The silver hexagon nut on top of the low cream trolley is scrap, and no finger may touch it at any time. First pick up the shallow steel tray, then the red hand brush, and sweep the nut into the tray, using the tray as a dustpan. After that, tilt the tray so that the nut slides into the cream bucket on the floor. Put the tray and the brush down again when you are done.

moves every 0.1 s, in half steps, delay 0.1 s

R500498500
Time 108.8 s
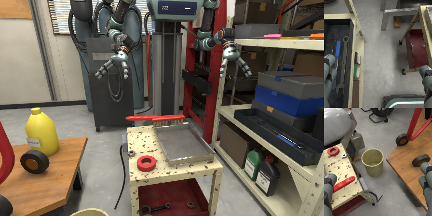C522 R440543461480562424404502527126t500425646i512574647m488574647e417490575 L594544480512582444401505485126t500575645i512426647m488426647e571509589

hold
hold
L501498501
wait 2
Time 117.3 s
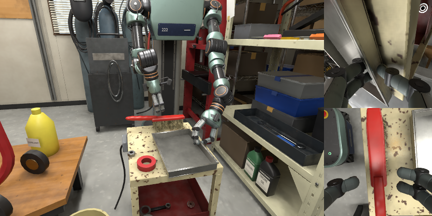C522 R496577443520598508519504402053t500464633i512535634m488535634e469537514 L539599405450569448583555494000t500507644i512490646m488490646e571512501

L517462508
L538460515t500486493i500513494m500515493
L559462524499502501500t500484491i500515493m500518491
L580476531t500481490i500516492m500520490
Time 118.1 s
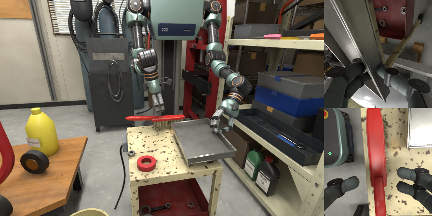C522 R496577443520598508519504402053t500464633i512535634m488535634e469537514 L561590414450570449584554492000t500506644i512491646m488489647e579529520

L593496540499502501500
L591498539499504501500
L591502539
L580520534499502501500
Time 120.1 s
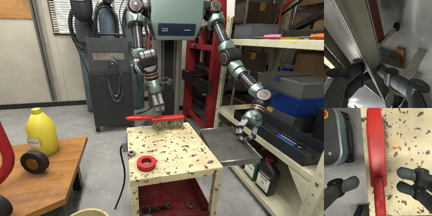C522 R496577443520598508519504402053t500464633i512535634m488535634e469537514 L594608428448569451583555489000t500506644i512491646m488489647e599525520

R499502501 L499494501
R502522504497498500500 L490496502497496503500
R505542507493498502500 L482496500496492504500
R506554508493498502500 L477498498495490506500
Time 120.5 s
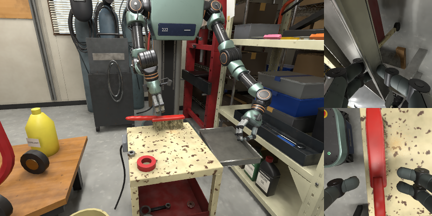C522 R497579443520598508520504402053t500464633i512535634m488535634e469538514 L593608428447569450583555489000t500506644i512491646m488489647e599525520

R504554504494498500500 L479496497493490505500
R503548503 L480496498493490505500
R503538503 L483496498496492504500
R500522503 L490496499
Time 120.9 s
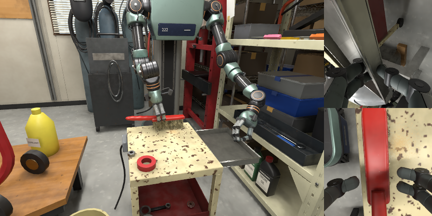C522 R498591443519598504521500402053t500464633i512535634m488535634e469539518 L589609427450566444582557493000t500506644i512491646m488489647e595529524

hold
hold
hold
Lt500483491i500516492m500523487
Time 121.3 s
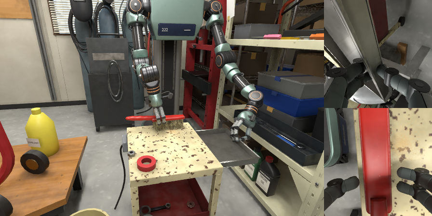C522 R498594443519598504521500402053t500464633i512535634m488535634e469539519 L588609427450565443581558495000t500506644i512491646m488489647e595530525

hold
R500496503 L500496503
hold
hold
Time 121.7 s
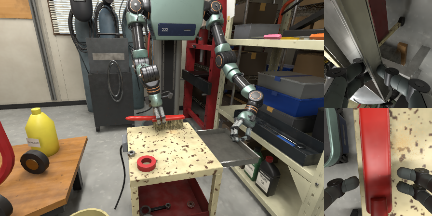C522 R498593444519598504521500402053t500464633i512535634m488535634e469539519 L588609427450565443581558495000t500506644i512491646m488489647e595530525

Ri500499499m500499499
Rt500505497i500495497m500495497
hold
Ri500495498m500495498
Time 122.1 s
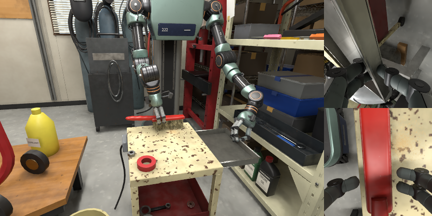C522 R498593444519598504521500402051t500465632i512533633m488533633e469539519 L588609427450565443581558495000t500506644i512491646m488489647e595530525

hold
Ri500494500m500494500
Rt500501500
Rt500496502i500495500m500495500
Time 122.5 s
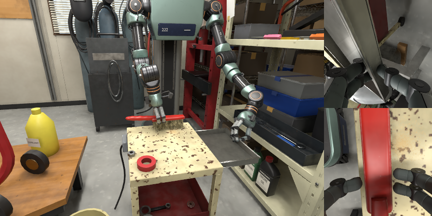C522 R498593444519598504521500402042t500469630i512528631m488528631e469539519 L588609427450565443581558495000t500506644i512491646m488489647e595530525

Ri500494500m500494500
Ri500494499
Rt500499500i500495499m500494499
Ri500495500m500494500
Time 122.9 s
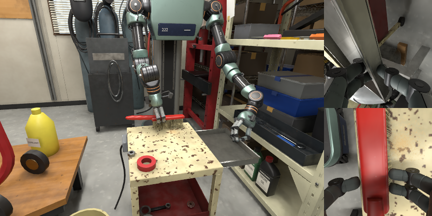C522 R498593444519598504521500402038t500466632i512520631m488521631e469539519 L588609427450565443581558495000t500506644i512491646m488489647e595530525

Ri500495500m500495500
Ri500495500m500495500
Ri500495500m500500499
Rt500505499i500498499m500497499
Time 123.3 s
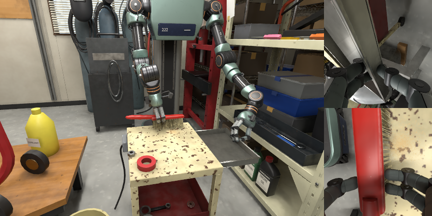C522 R498593444519598504521500402034t500465631i512516631m488516631e469539519 L588609427450565443581558495000t500506644i512491646m488489647e595530525

Rt500513496i500495497m500493497
Rt500518493i500490494m500489494
Rt500518493i500489494m500488494 Lm500524486
Rt500516493i500488494
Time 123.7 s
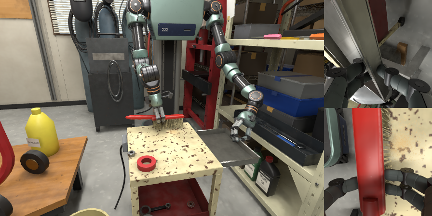C522 R498593444519598504521500402030t500468631i512515630m488515630e469539519 L588609427450565443581558495000t500506644i512491646m488489647e595530525

Rm500488494
hold
hold
R499476501
R497454500500502500500
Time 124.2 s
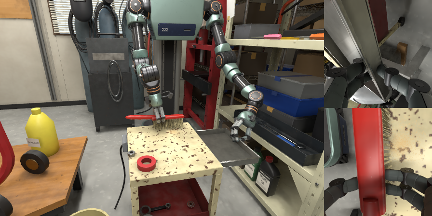C522 R498593444519598504521500402030t500468631i512515630m488515630e469539519 L588609427450565443581558495000t500506644i512491646m488489646e595530525

R494448495500512500500
R485458487500522500500i500487493m500493495
R469468472500530500500
R451478456500534500500 Lt500484492
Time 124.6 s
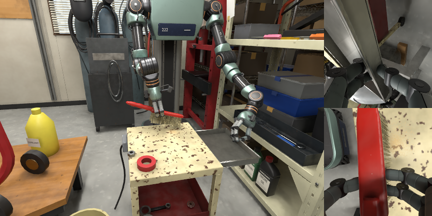C522 R496585442519598502513500401027t500470630i512516631m488511629e468539518 L588609427450565443581558495000t500506644i512491646m488489646e595530525

R437486441500536500500
R430492434500538500500
R427494432500538500500
R424494432500536500500
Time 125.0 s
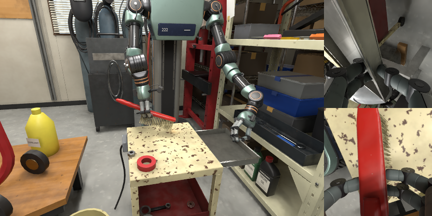C522 R484582430519598498486500401027t500470630i512517631m488511629e458536509 L588609427450565443581558495000t500507644i512491646m488489646e595530525

R422494428499536499500
R424496429497538500500t500513495i500485492m500494497
R428500433499536501500
R430502434500536500500
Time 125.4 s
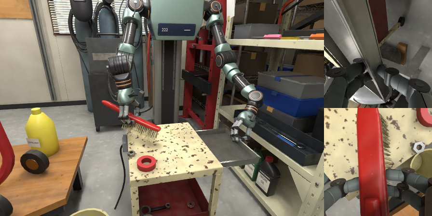C522 R468582414518598493459500409027t500470630i512517631m488511629e448530497 L588609427450565443581558495000t500507644i512491646m488489646e595530525

R433508434499536499500
R439512440497532500500
R452512454499526501500
R464508465499518501500
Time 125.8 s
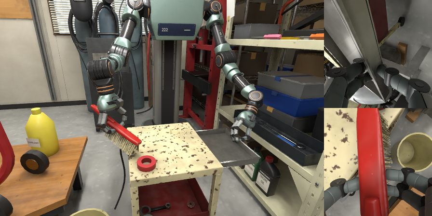C522 R452585398515598488435501424027t500470630i512517630m488511629e444518484 L588609427450565443581558495000t500507644i512491646m488489646e595530525

R482502484499510501500
hold
R500496503
hold
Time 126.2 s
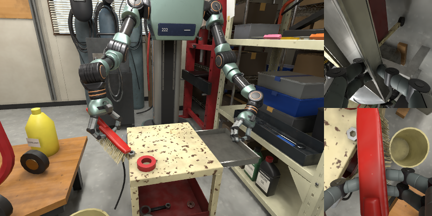C522 R449586394514598487430500428027t500470630i512517630m488511629e445516481 L588609427450565443581558495000t500507644i512491646m488489646e595530525

Lm500525485
hold
hold
R502494504i500485491m500495497
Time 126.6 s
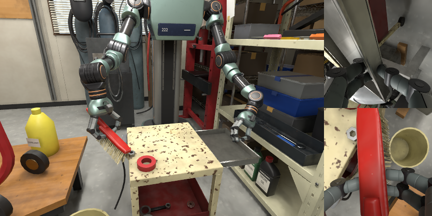C522 R449586394514598487430500428027t500470630i512517630m488511629e445516481 L588609427450565443581558495000t500507644i512491646m488489646e595530525

hold
hold
hold
R500500503500504492500
R502504504501508484500
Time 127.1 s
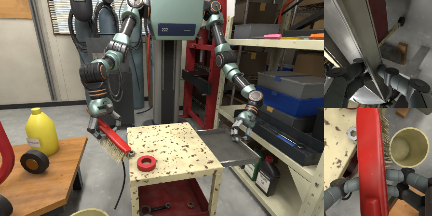C522 R449586395514598487430501428027t500470630i512516630m488511629e444516481 L588609427450565443581558495000t500507644i512491646m488489646e595530525

R499510504502512477500
R499514504501516472500
R500516506501516472500
R505514507500516473500
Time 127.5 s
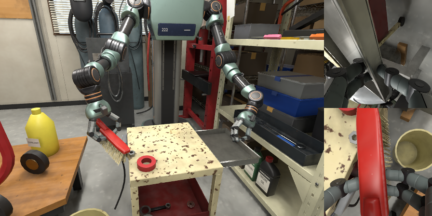C522 R449589395528595486425512434027t500470630i512516630m488511629e442514480 L588609427450565443581558495000t500507644i512491646m488489646e595530525

R518506519500514482500
R534502534501512490500
R545498540500516497500
R548496543499522499500
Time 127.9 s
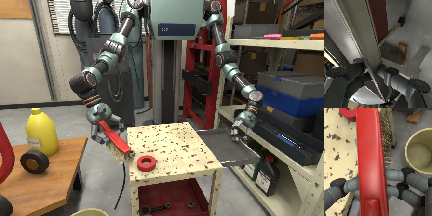C522 R455592399539591483421524444027t500470630i512516630m488511629e439521489 L588609427450565443581558495000t500507644i512491646m488489646e595530525

R547496537499522499500i500484490
R551498533500520500500
R553498528500518500500
R554498527500520500500
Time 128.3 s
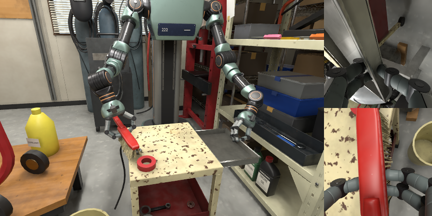C522 R465592407536591477413523457027t500470630i512516630m488511629e441530500 L588609427450565443581558495000t500507644i512491646m488490646e595530525

R557498524499524499500
R558496522499526499500
R558496520500524500500
R559496515500522500500
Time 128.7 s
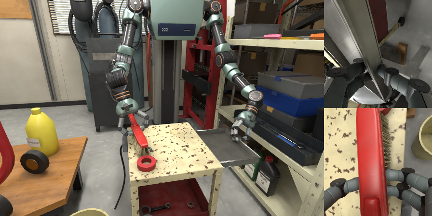C522 R477592412531590471407524473027t500470630i512516630m488511629e449535508 L588609427450565443581558495000t500507644i512491646m488490646e595530525

R560496511500520500500 Lt500485493i500515493
R560496508500516500500
R558496504500512500500
R560496502499510499500
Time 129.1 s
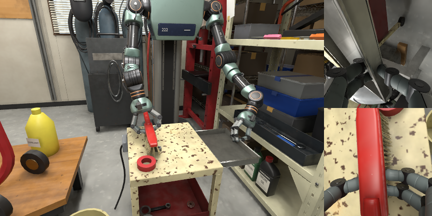C522 R488592413527591467404523485027t500470630i512516630m488511629e457537511 L588609427450565443581558495000t500507644i512491646m488490646e595530525

R559496500499508499500
R561496498500506500500
R559496494
R556496494500498500500
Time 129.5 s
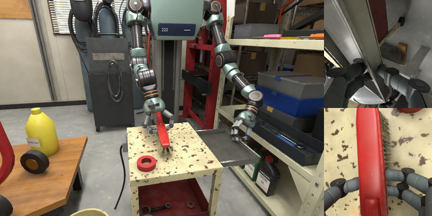C522 R501592413525590466403524491027t500470630i512516630m488511629e468536511 L588609427450565443581558495000t500507644i512491646m488490646e595530525

R556496491499494499500
R556496491499492499500
R555494490500488500500
R555496490500482500500
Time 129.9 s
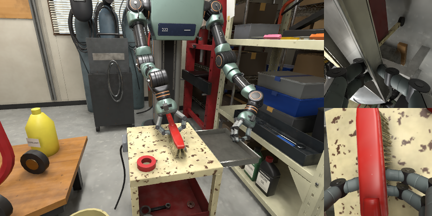C522 R513592411527590466404524488027t500470630i512516630m488511629e477534508 L588609427450565443581558495000t500507644i512491646m488490646e595530525

R553496489500474500500 Lm500525484
R553496489499470499500
R549494487499468499500
R545494492500468500500
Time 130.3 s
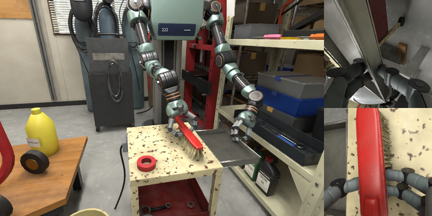C522 R525592409532590472407524472027t500470630i512516630m488511629e483529501 L588609427450565443581558495000t500507644i512491646m488490646e595530525

R543494501500476500500
R540496506499486499500
R523496507
R507494504
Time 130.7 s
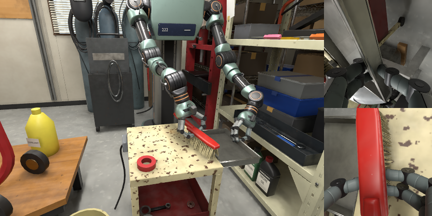C522 R535593408536591478414524456027t500470630i512516630m488511629e486524495 L588609427450565443581558495000t500507644i512491646m488490646e595530525

R499496501500500500500
R499496501
hold
hold
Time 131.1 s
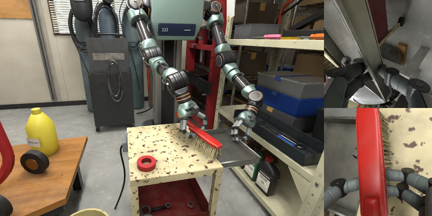C522 R536592408536591478414524455027t500470630i512516630m488511629e487523495 L588609427450565443581558495000t500507644i512491646m488490646e595530525

hold
hold
R496496502
hold
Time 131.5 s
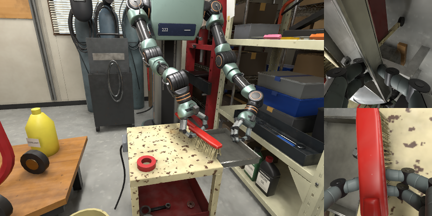C522 R536592408536591478414524455027t500470630i512516630m488511629e487524495 L588609427450565443581558495000t500507644i512491646m488490646e595530525

hold
R499496501
hold
R499490501500498500500t500513496i500484489m500496498
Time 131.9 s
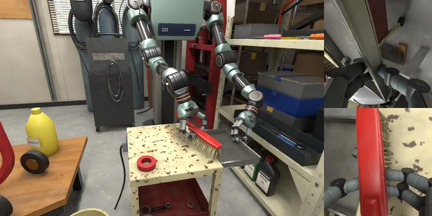C522 R536592408536591478414524455027t500470630i512516630m488511629e487524495 L588609427450565443581558495000t500507644i512491646m488490646e595530525

R499478501500494500500
R493472505499488499500
R488474511499478499500
R480482520499468499500
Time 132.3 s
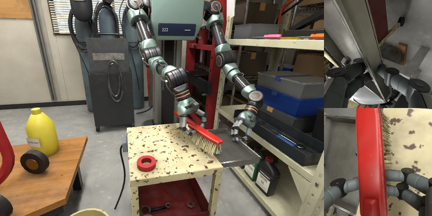C522 R535588409538590481418524447027t500469630i512516629m488511629e486524495 L588609427450565443581558495000t500507644i512491646m488490646e595530525

R470488527499464499500
R461494538499462499500
R454498542499460499500
R450502547499460499500
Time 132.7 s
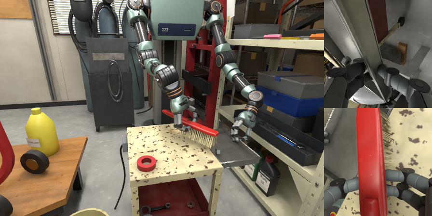C522 R527587416543590491436523426027t500469630i512516629m488511629e480528498 L588609427450565443581558495000t500507644i512491646m488490646e595530525

R447502550499462499500
R446502551499462499500
R446500551499460499500
R447498550499460499500
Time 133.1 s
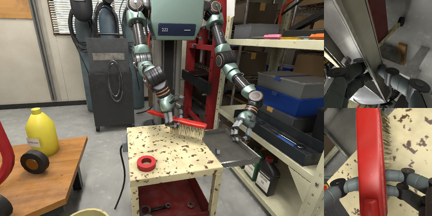C522 R516588427544590503460522411027t500469630i512516629m488511629e472533503 L588609427450565443581558495000t500507644i512491646m488490646e595530525

R447496550499462499500
R452494548499462499500
R454496545499462499500
R458498541499460499500
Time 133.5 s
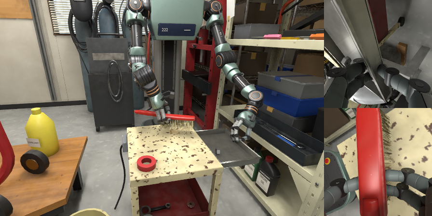C522 R505588437543589514487521403027t500469630i512516629m488511629e464535507 L588609427450565443581558495000t500507644i512491646m488490646e595530525

R465504533497462500500
R473510524497464500500i500485491
R484514515500470500500 L500496503497500503500
R492516509500478500500
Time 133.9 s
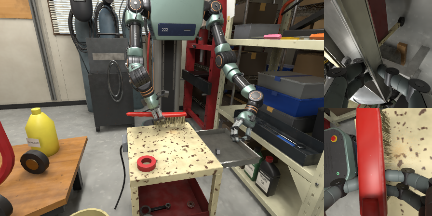C522 R499590442538590522511519403027t500469630i512516629m488511629e462536508 L588609427450565443581558495000t500507644i512491646m488490646e595530525

R499520504
R500516503
R499506501500500500500 L499494501
hold
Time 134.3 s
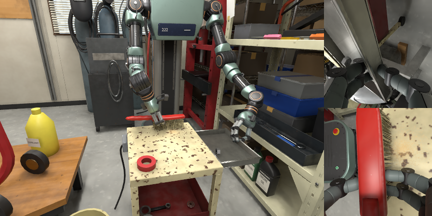C522 R499594443537590525517520404027t500469630i512516629m488511629e462535506 L588609427450564442581558494000t500507644i512491646m488490646e595530525

hold
hold
R499498501t500511496i500488494m500497499 L514492505
Rt500504499i500496499m500499500 L527486508
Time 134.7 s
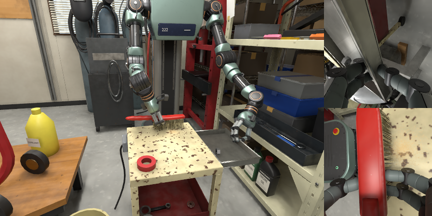C522 R499594443537590525518520404027t500469630i512516629m488511629e462535506 L588609427450564442581558494000t500507644i512491646m488490646e595530525

Rt500500501i500501500m500501500 L520466510499502501500
Rt500499503i500501500m500502500 L501442511499504501500
Rt500497506i500502500m500504500 L482424508499504501500
Rt500497507i500503500m500505500 L472418507499504501500
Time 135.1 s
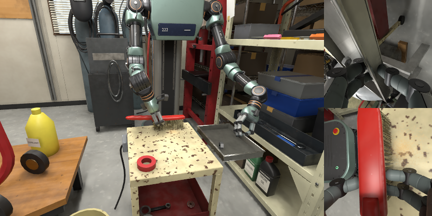C522 R499594443537590525517520404031t500467632i512518630m488512630e462535506 L591601428449565443581558493000t500507644i512491646m488490646e597532530

Rt500490512i500519507m500521501 L468416506497506503500
R501496501t500491509i500517507m500523506 L468418506497506503500
R500478503t500494504m500518506 L466420505
R499460507t500501497 L463422505499506501500
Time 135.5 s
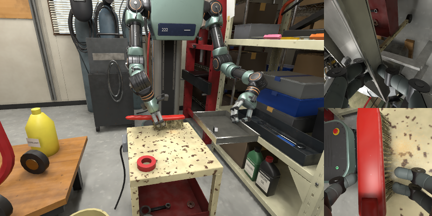C522 R499594443537590525518520404058t500458644i512533636m488532634e462535506 L584584430447565445581558490000t500507644i512492646m488490646e594535538

R498450509496496502500t500501495 L461422508500508503500
R498450509490490502500t500505492i500501500 L459422509499508504500
R492458506478474507500t500503494 L456424507497508503500
R483466504464458510500 L454426507499510501500
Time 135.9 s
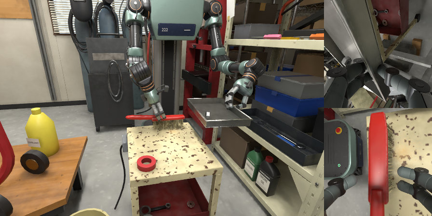C522 R498584444534591522523514404058t500461638i512536637m488536636e462536508 L576568431445565448580558487000t500507644i512491646m488490646e591537539

R463464502457450512500 L445434504499514501500
R443456500454450515500 L438444501497518503500
R428444497458454514500 L429464490497520503500
R425438494464460510500 L425488479500522503500
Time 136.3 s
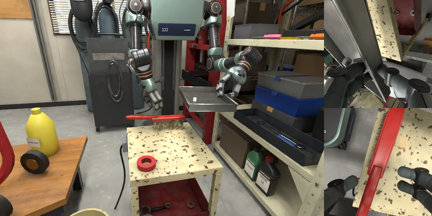C522 R489575443521598501555489417057t500462636i512536637m488536636e461539517 L563556431439564453579558478000t500507644i512492646m488490646e584536535

R426430490468464509500 L427506467500522503500
R433426485471468509500 L430514461499522501500
R448420475472468510500 L433516458499520501500
R464418465469466510500 L434516457499518501500
